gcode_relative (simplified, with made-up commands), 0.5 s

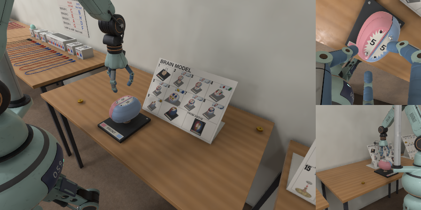R 297 309 214, 1 -1 -100, 68 -73 1, 62, tips 0 -29 147, 38 22 146, -39 22 147. Base. Camera 356 -395 598, 14 80 -58, 99 -15 4

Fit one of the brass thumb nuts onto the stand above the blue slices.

G91 G1 X0.0 Y0.0 Z0.0 A0.0 B0.0 C0.0 S41.6
M100 (thumb) 0.0 6.4 -2.0
M100 (index) -9.9 -5.7 -1.9
M100 (middle) 10.4 -5.7 -1.9
M100 (base) 24.4 1.3 0.0
